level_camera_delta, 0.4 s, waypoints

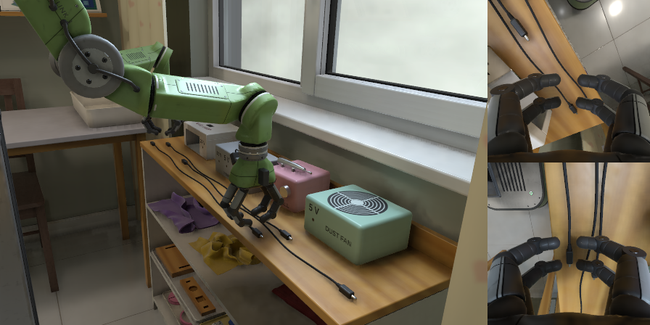R 21 413 799, 0 100 0, 87 0 49, 20, tips 18 -18 130, 18 18 131, -18 18 131, -18 -18 130. L -264 364 1325, 0 100 -1, -100 0 8, 21, tips 18 18 130, 18 -18 131, -18 -18 131, -18 18 131. Base. Camera 436, 0 33 94, 100 -1 0

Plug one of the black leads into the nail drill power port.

R501501500500500500501t500500500i500500500m500500500r500500500 L460540560500439500501t500499499i500500500m500500500r500500500 B500500500
